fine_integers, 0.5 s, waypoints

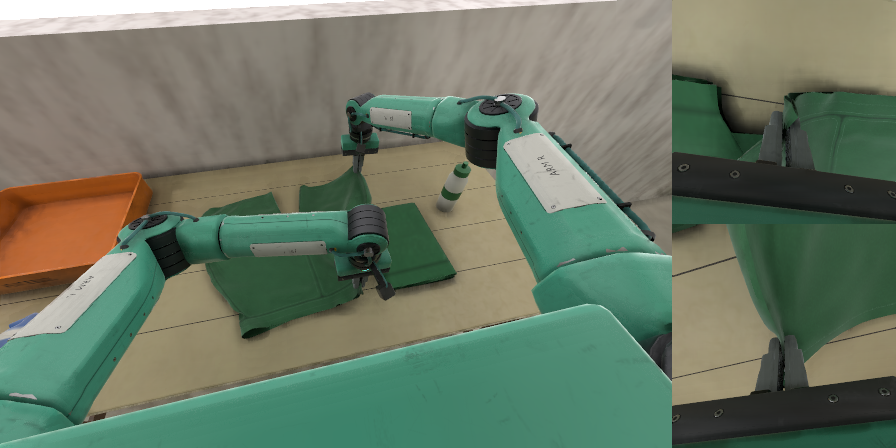R 780 -229 87, 0 0 -100, 9 100 0, 3. L 379 -125 88, -1 0 -100, 2 100 0, 5. Base. Head -12 52. Camera 130 -16 657, 60 -13 -79, -21 -98 0
78023,-22901,8701,-1392,-31343,-20,338,37862,-12547,8766,-246,-31364,52,493,0,0,0,-2093,9060

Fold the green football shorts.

77705,-21247,10991,-1277,-31509,1,0,37931,-12484,9206,-111,-31350,21,401,7,4,1,-2098,9057
